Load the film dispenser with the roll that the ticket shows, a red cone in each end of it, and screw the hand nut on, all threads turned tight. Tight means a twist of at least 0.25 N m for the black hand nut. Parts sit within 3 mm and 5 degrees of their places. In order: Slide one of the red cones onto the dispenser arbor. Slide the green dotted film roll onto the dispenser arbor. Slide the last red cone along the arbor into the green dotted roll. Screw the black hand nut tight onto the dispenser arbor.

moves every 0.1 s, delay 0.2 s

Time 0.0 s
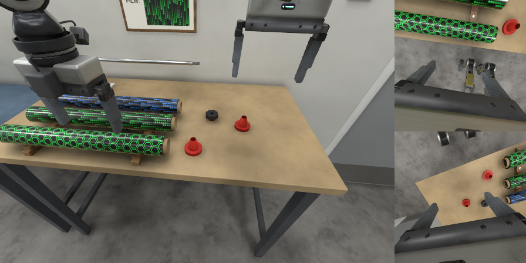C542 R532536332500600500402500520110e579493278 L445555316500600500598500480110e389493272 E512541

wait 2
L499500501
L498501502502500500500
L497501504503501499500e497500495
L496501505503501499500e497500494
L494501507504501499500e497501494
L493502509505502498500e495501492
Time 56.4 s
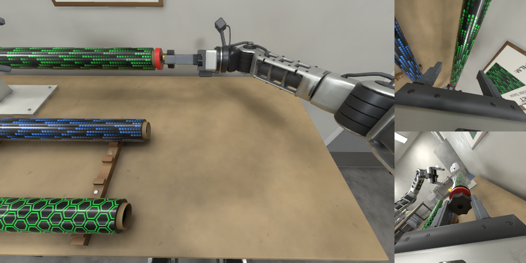C551 R477559362400500501501560580049e573548303 L396542342544561566501426568084e369527236 E500551

R498500500445500501500e500488502
R498500500446500501500
R498500500446500501500
R498500500445500501500
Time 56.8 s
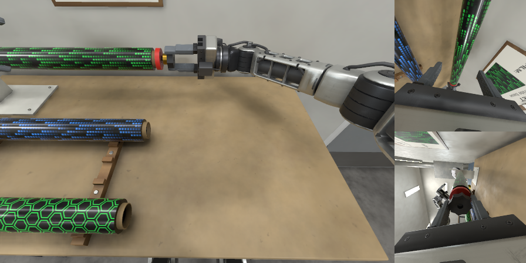C551 R477559362400500501500600499049e573544304 L396542342544561566501426568084e369527236 E500551

R498500500445500501500
R498500500445500501500e497489503
R498500500445500501500
R498500500445500501500
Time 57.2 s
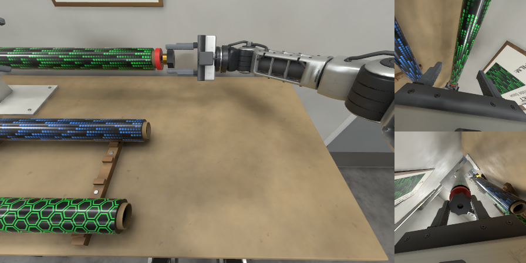C551 R477559362400500500500566425049e572539306 L396542342544561566501426568084e369527236 E500551

R498500500445501501500
R498500500445501501500e496487502
R498500500445500501500
R498500500445500501500
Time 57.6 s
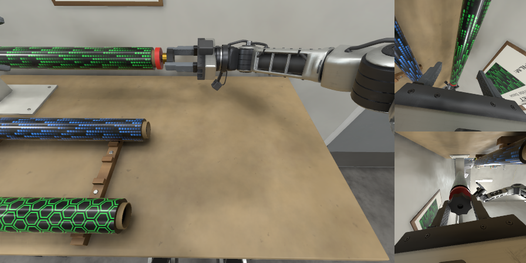C551 R477559362400500500500489401049e571534306 L396542342544561566501426568084e369527236 E500551

R498500500445500501500
R498500500445500501500
R498500500445500500500
R498500500449500500500
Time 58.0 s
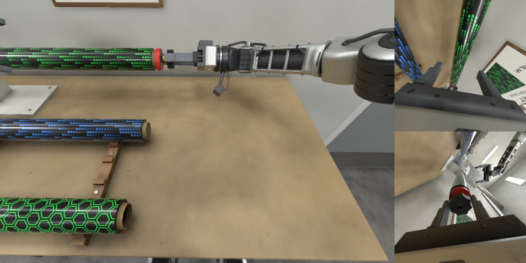C551 R477559362400500500500425434049e569531307 L396542342544561566501426568084e369527236 E500551

R498500500465500500500
R498500500483500500514
R498500500494500500500
hold
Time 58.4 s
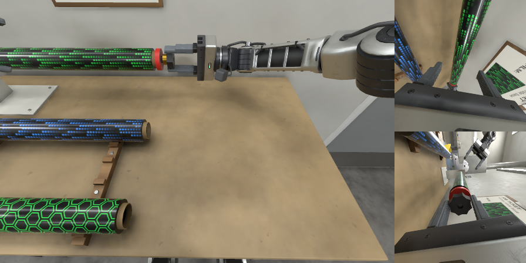C551 R477559362400500500500400492063e568530307 L396542342544561566501426568084e369527236 E500551

hold
R500500500504500500500e499497500
R500500500522500499500e499498500
R500500500541500499500
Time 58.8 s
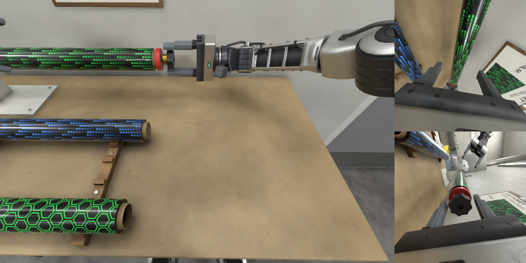C551 R476559362400500500500400491063e567529307 L396542342544561566501426568084e369527236 E500551

R500500500550500500500
R500500500552500500500
R500500500552500499500
R500500500551500499500
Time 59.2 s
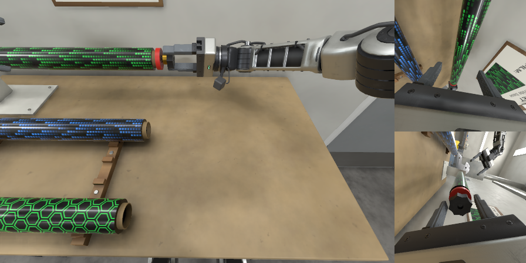C551 R476559362400500500500423436063e569532307 L396542342544561566501426568084e369527236 E500551

R500501500551500499500
R500500500552500499500e503507499
R500500500551500500500
R500500500551500500500
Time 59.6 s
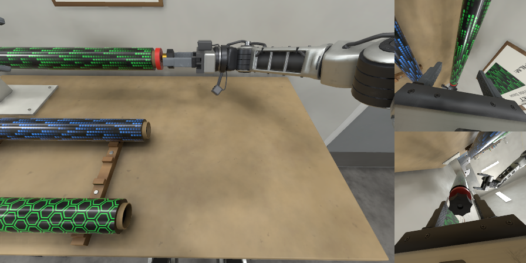C551 R476559362400500500500490400063e571536306 L396542342544561566501426568084e369527236 E500551

R501501500551500499500
R500499500552500499500e503506498
R500500500552500499500
R500500500551500500500
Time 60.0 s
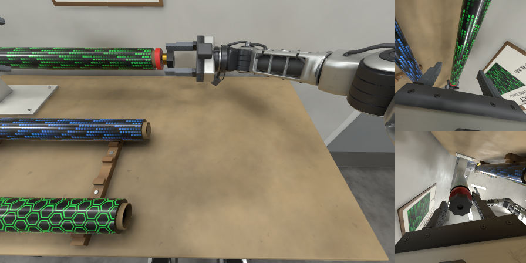C551 R476559362400500500500563423063e572539305 L396542342544561566501426568084e369527236 E500551

R500500500551500500500
R500500500551500499500
R500500500551500499500e500507498
R500500500552500500500
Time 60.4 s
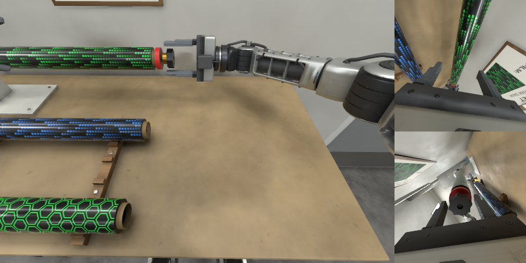C551 R476559362400500500500600500063e573544304 L396541342544561566501426568084e369527236 E500551

R500500500552500500500
R500500500551500499500
R499499500551500499500
R499500499551500500500e499508498
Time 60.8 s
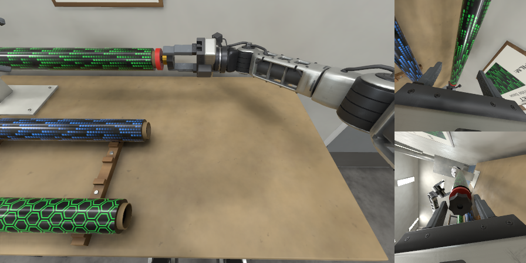C551 R477559362400500501501571571063e572548303 L396542342544561566501426568084e369527236 E500551

R500501500551500500500
R501500500552500499500
R500499500552500499500
R500500500551500499500
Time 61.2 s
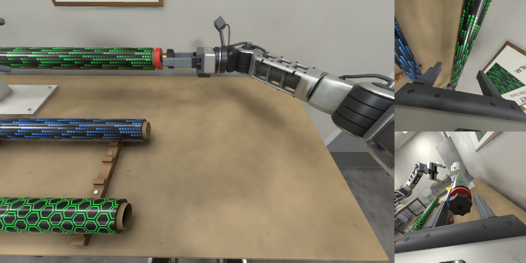C551 R476559362400500501501510600063e572552302 L396542342544561566501426568084e369527236 E500551

R500500500551500499500
R500500500548500500500
R500500500529500500500e499502499
R500500500510500500500
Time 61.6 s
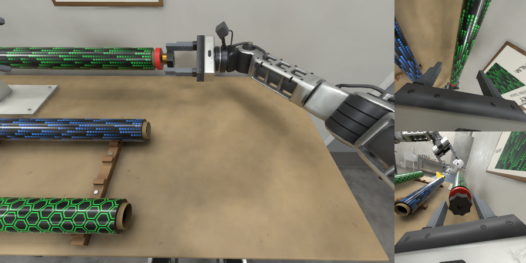C551 R476559362400500501500437577063e570557301 L396542342544561566501426568084e369527236 E500551

hold
R500501500500500500480
hold
hold
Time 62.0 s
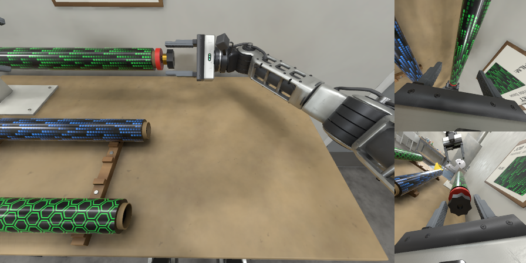C551 R476559362400500501501424565063e570556301 L396542342544561566501426568084e369527236 E500551

hold
hold
R500500500499500500491
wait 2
R499500500477500500500
R499500500454500501500
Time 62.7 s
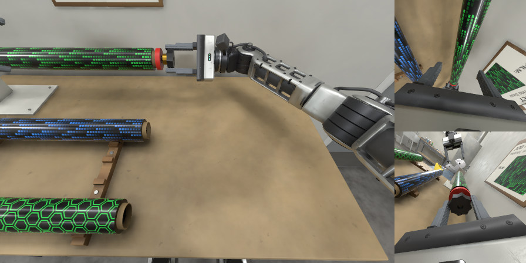C551 R476559362400500501501425566049e570556301 L396542342544561566501426568084e369527236 E500551

R499500500446500501500
R499500500445500501500
R500500500445500501500
R499500500445500501500e502488504
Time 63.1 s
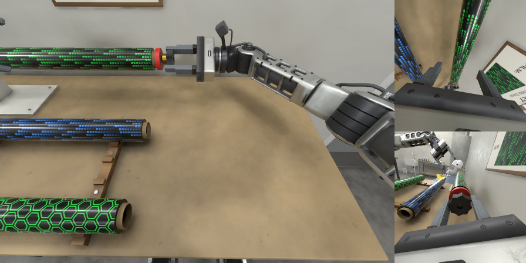C551 R476559362400500501501480598049e571553302 L396542342544561566501426568084e369527236 E500551

R499500500445500501500
R499500500445500501500
R499500500445500501500
R499500500445500501500
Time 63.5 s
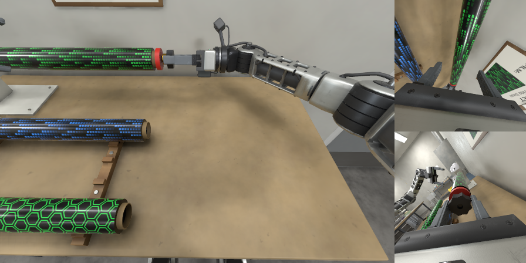C551 R476559362400500501501568574049e572548303 L396542342544561566501426568084e369527236 E500551

R499500500445500501500
R499500500445500501500e499488503
R499500500445500501500
R499500500445500501500
